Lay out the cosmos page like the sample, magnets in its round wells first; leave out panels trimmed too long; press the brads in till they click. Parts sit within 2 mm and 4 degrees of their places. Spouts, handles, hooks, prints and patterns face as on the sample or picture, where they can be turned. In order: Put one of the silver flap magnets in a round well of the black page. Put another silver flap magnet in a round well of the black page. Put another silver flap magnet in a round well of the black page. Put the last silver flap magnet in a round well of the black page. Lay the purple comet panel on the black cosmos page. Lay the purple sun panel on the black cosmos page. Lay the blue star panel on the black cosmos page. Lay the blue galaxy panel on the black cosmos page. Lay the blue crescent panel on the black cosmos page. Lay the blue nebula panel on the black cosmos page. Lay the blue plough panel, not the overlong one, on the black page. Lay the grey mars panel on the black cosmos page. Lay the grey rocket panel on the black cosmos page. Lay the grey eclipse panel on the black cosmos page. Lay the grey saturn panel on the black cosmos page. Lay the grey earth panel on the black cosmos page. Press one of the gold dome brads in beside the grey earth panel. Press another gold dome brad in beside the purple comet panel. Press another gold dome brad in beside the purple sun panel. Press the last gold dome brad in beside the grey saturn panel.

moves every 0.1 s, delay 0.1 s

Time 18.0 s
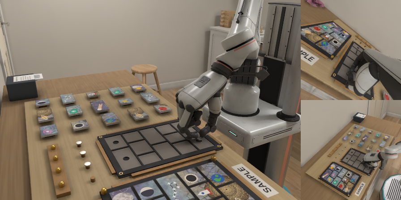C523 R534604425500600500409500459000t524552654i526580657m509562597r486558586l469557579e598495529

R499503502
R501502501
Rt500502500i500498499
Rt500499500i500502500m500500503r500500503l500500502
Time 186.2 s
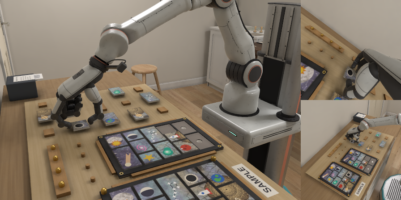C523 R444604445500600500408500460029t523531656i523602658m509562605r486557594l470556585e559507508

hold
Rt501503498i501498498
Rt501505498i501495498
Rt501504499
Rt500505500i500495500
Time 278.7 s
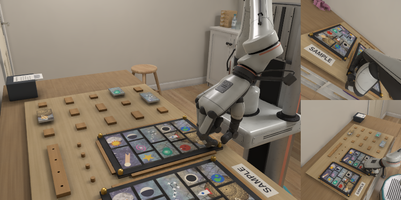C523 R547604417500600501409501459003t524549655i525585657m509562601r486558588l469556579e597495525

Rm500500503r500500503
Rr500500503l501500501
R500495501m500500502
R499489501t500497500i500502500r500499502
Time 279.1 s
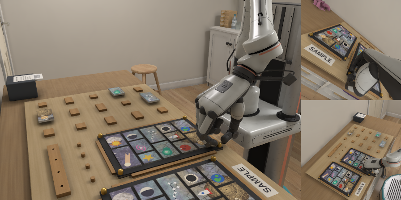C523 R547604417500600501409501459003t524549655i525585657m509562604r486558592l470556584e597495525

R499479502t500492500i499507500
R499470502
R497462504
R494457508
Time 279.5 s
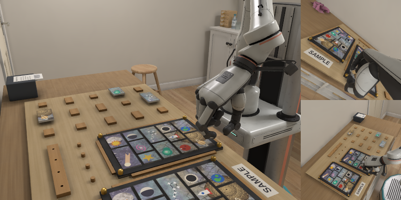C523 R546596417500600501409501459013t524542655i525591657m509562605r486557594l470556584e598495528

R490459514
R485462520
R479473528
R476486533
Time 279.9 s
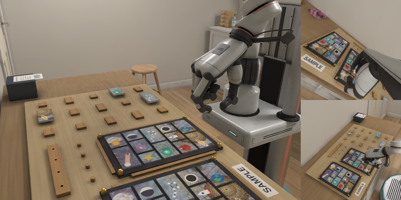C523 R542579422500600501409501459015t524541655i524592657m509562605r486557594l470556584e601495537

R475495534
R477498530
R481500525
R485500520
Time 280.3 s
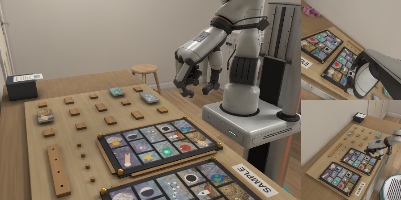C523 R532575436501600500409501458015t524541655i524592657m509562605r486557594l470556584e606497545

R489500515
R492499511
R495499506
R498500503
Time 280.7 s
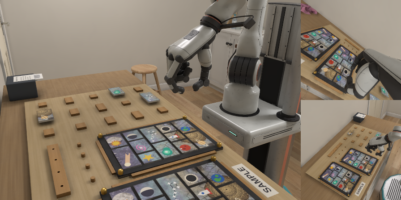C523 R527575442501600501409501458015t524541655i524592657m509562605r486557594l470556584e610498547

hold
R500500501
hold
hold
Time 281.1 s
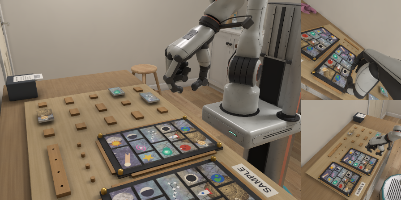C523 R527575443501600501409501459015t524541655i524592657m509562605r486557594l470556584e610498547

hold
hold
hold
hold
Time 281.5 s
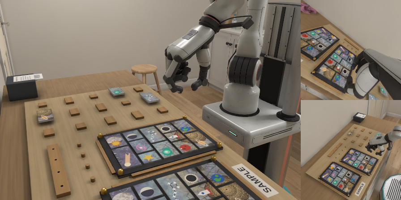C523 R527575443501600501409501459015t524541655i524592657m509562605r486557594l470556584e610498547

hold
hold
hold
hold
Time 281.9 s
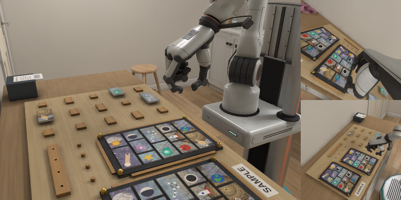C523 R527575443501600501409501459015t524541655i524592657m509562605r486557594l470556584e610498547

done
